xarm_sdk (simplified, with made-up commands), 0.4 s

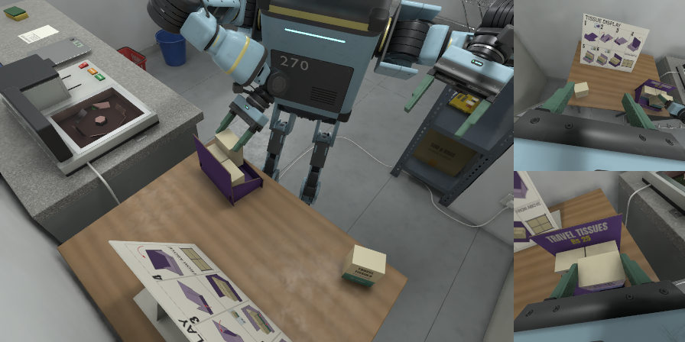R 403 -151 1022, 66 -40 -63, -51 -86 1, 74. L 436 295 1285, 71 -33 -63, -43 -90 0, 87. Base. Camera 942 124 1644, -58 -20 -79, -36 93 3
right.set_servo_cartesian([402.9, -151.1, 1022.1, 179.3, -50.7, -30.2])
right.set_gripper_position(572)
left.set_servo_cartesian([435.8, 295.4, 1285.4, -179.6, -51.3, -25.6])
left.set_gripper_position(673)
base.move(0.0, 0.0, 0.0)

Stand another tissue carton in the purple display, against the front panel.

right.set_servo_cartesian([397.3, -154.2, 980.7, 179.3, -50.8, -30.2])
right.set_gripper_position(556)
left.set_servo_cartesian([436.0, 295.5, 1284.7, -179.6, -51.3, -25.6])
base.move(-0.1, 0.0, 0.0)
